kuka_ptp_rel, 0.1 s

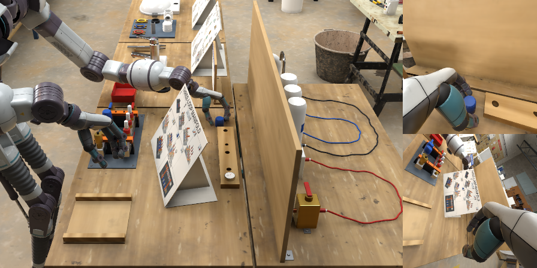R joints 107 108 -95 120 98 -47 -56, 490 -582 336, 37 -30 -88, 57 82 -3, 36, tips 21 30 153, 30 86 155, 5 87 155. L joints 42 19 -32 82 10 -55 73, 847 102 31, 27 -46 -84, -87 -50 -1, 53, tips 21 -21 153, 30 -95 154, 6 -95 155. Torso joints 542. Base. Camera 732 -1712 1185, 2 83 -56, 100 -2 1

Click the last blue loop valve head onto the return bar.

R: GRIP(36.0)
L: GRIP(44.6)
L: SET_thumb({thumb_x 0.0, thumb_y -1.0, thumb_z 0.0})
L: SET_index({index_x 0.0, index_y 1.0, index_z 0.0})
L: SET_middle({middle_x 0.0, middle_y 1.0, middle_z 0.0})
